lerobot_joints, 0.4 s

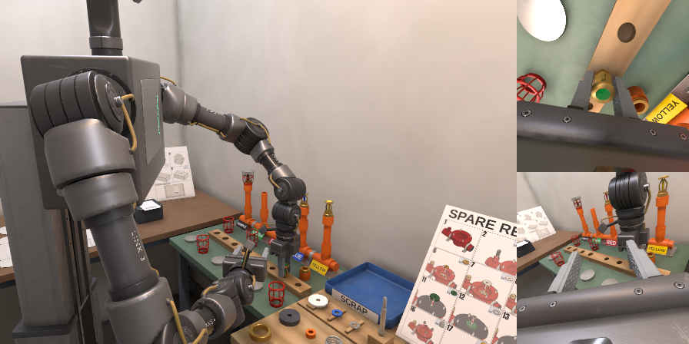R joints 15 20 -70 93 -3 11 -159, 370 111 185, 31 95 0, 95 -31 0, 66. L joints 68 26 -117 76 -50 -11 -86, 494 254 33, 0 0 -100, 73 68 0, 28. Torso joints 902. Base. Camera 268 -837 668, 12 96 -25, 99 -12 1
{"right_j1.pos": 15.1, "right_j2.pos": 19.5, "right_j3.pos": -69.7, "right_j4.pos": 93.4, "right_j5.pos": -2.5, "right_j6.pos": 10.5, "right_j7.pos": -159.4, "right_grip.pos": 60, "left_j1.pos": 68.1, "left_j2.pos": 25.8, "left_j3.pos": -117.0, "left_j4.pos": 75.8, "left_j5.pos": -50.1, "left_j6.pos": -10.9, "left_j7.pos": -86.1, "left_grip.pos": 26, "t1.pos": 901.8, "forward.pos": 0.0, "left.pos": 0.0, "turn_left.pos": 0.0}

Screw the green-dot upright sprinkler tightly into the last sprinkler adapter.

{"right_j1.pos": 15.1, "right_j2.pos": 19.5, "right_j3.pos": -69.7, "right_j4.pos": 93.4, "right_j5.pos": -2.5, "right_j6.pos": 10.5, "right_j7.pos": -159.4, "right_grip.pos": 60, "left_j1.pos": 70.1, "left_j2.pos": 27.6, "left_j3.pos": -115.2, "left_j4.pos": 80.3, "left_j5.pos": -53.2, "left_j6.pos": -12.0, "left_j7.pos": -80.7, "left_grip.pos": 0, "t1.pos": 901.8, "forward.pos": 0.0, "left.pos": 0.0, "turn_left.pos": 0.0}
